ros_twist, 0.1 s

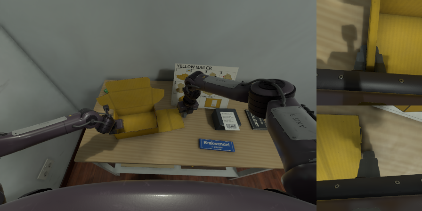R 548 -163 18, -6 3 -100, 25 -97 -4, 0. L 473 244 22, 41 6 -91, 18 -98 1, 9. Base. Head 0 54. Camera 125 -1 718, 58 0 -81, 0 -100 0

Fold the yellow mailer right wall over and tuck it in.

right_twist: {linear: {x: 0.004, y: 0.014, z: -0.034}, angular: {x: 0.00, y: 0.00, z: 0.00}}
right_gripper: {position: 0.000}
left_twist: {linear: {x: 0.000, y: 0.000, z: 0.000}, angular: {x: 0.00, y: 0.00, z: 0.00}}
left_gripper: {position: 0.008}
cmd_vel: {linear: {x: 0.000, y: 0.000}, angular: {z: 0.00}}
head: {pan: 0.00, tilt: 0.00}
